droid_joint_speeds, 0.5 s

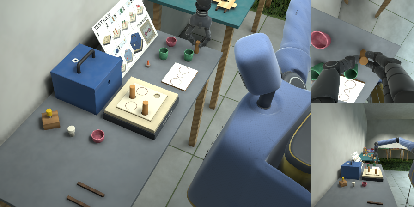R joints 130 66 -138 102 -76 13 -92, 680 -594 871, 0 1 -100, -84 -55 -1, 14, tips 0 -18 176, 15 18 178, -15 19 178. Torso joints 570. Base. Camera -203 842 2164, 42 -54 -73, -75 -66 5

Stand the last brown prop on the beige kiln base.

[0.12, -0.02, 0.03, 0.01, -0.12, 0.08, 0.00, 1.00, 0.000, 0.000, 0.000, 0.000, -0.002, 0.001, 0.000, -0.003, -0.001, 0.004, 0.000, 0.000, 0.000]
